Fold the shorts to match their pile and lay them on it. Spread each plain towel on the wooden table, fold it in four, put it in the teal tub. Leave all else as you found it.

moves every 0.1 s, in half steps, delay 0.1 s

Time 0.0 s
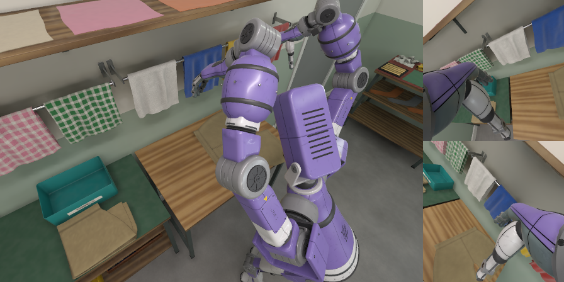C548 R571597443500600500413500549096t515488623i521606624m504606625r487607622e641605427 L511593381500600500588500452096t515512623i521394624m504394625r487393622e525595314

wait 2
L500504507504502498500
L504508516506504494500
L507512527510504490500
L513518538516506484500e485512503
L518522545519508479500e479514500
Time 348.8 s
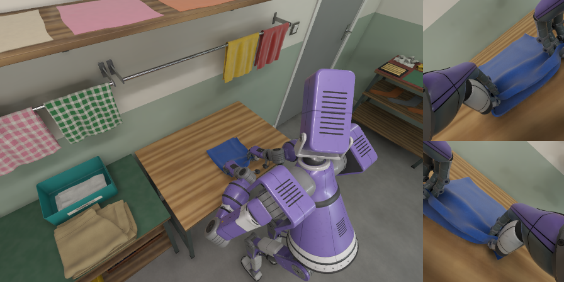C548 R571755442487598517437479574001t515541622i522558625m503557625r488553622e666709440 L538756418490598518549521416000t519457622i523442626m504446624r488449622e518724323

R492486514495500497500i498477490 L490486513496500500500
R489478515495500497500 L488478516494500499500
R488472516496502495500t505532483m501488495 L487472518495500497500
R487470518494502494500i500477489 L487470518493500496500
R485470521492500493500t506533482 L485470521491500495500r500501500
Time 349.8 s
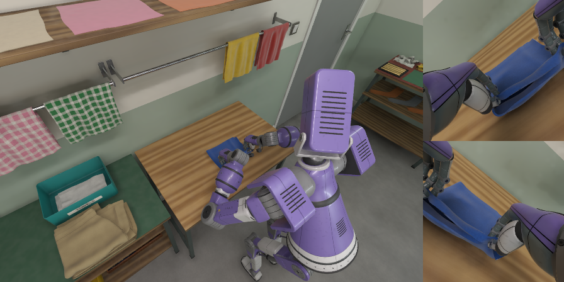C548 R565743451497600503436495576001t514541623i520557626m504557625r487551622e657703447 L531743427498600504550504414000t519457622i523442626m504446624r488450622e513721339

R482480527491500492500m501488494e473478519 L482478527488500493500
R482484527489500491500t506534481 L480482530488500493500
R479490527489500491500 L477488531488500493500
R477494531487500490500 L477492531488500493500
R478496534488500489500 L477496531486500492500e495476541
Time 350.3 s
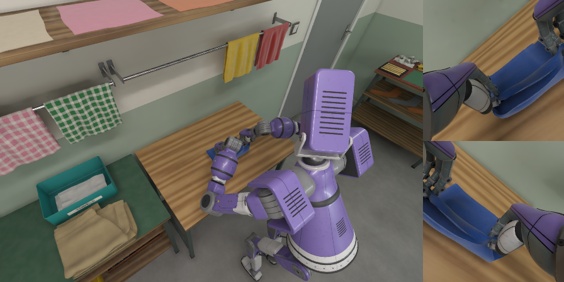C548 R560738458505600493436509576001t514541623i520557626m504556625r487550622e649699452 L526738435504600492550491414000t519457622i523442626m504446624r488450622e512716351

R478498529488500489500r500499500 L476500533486500492500
R478502529489500491500 L477504531486500492500
R481508528489500491500 L479508527488500493500
R482516527491500492500 L482514527490500494500
R483520525491500492500 L480522526490500494500
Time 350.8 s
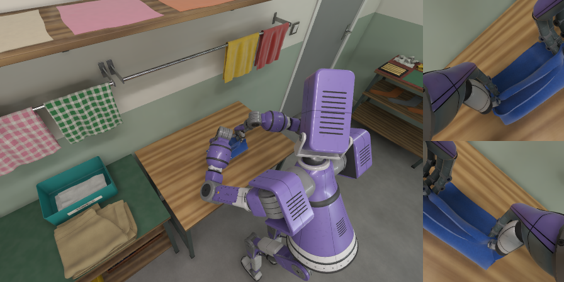C548 R555739466515597482437524574001t514540623i520556625m504556625r487550622e639696454 L521739443512597479549476416000t519457622i523442626m504447624r488450622e512711361

R483526525491500492500 L480526526490500494500
R483528525491500492500 L481528524490498494500
R485526521491500492500 L484526523491498495500
R487522518492500493500i499477489 L487522518493500496500
R489516515496502495500 L489516515495500497500
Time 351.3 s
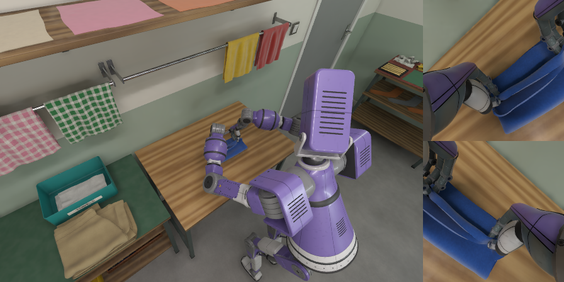C548 R550746472522594473439535571001t515540623i520556625m504556625r487550622e629696453 L516746449518594469548465419000t519457622i523442625m504447624r488450622e515707370

R492510509498502496500 L492510509495500497500
L497504505
hold
hold
hold
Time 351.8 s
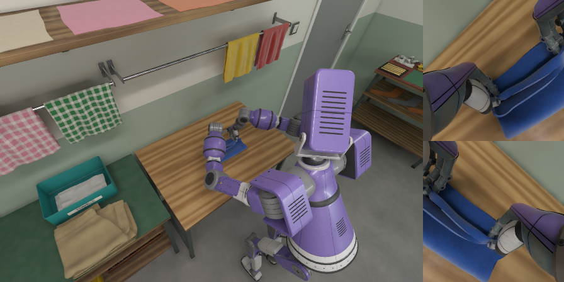C548 R549748474524592471441538571001t515540623i521556625m504556625r487550622e625695452 L515748451519592467547462420000t519457622i523442625m504447624r488450622e516705373

R497500505503498502500t505534482i498478490 L496500507505500503500t501470484i496523490
R491498511506498506500t503524490i499485494m500493497r500503500 L493498512509500505500t500480491i497516494m500504498r500497500
R491498511508500507500t501504498i499498498m500501499r500508500 L494496515510500506500t497499499i497504498m500496500r500492500
R492496509509500508500t500497501i499501500m500502500r500508500 L494496515510500506500t496507502i498500500m500495502
R494496506509500508500t500490501i499507500m500507500r500511500 L494496510509500505500t497514502i499494500m500490502r500491500
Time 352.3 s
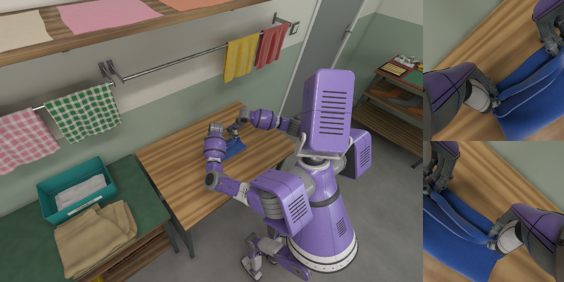C548 R548747476521595475439532572004t515539624i522558626m504558625r487555622e626696452 L514747454516595473548468418000t518458623i521442626m504444624r488444621e516706372

R495496504508500507500t500494500i499503499m500503500r500504500 L495494509509500505500t497510502i500497500m500495502r500496500
R497496501508500507500t500490500i499507499m500507500r500507500 L496494507510500506500t499510500i500493499m500493500r500493500
R498496499509500508500t500498500i500502500m500501500r500502500 L495496504510500506500t500501500i500499500m500499500r500498500
R501496498509500508500t500495500i500506500m500506500r500507500 L495496504510500506500t500505500i500494500m500495499r500493500
R500494500508500507500t500498500i500503500m500503500r500504500 L497494505509500505500t500501500i500498500m500498500r500497500
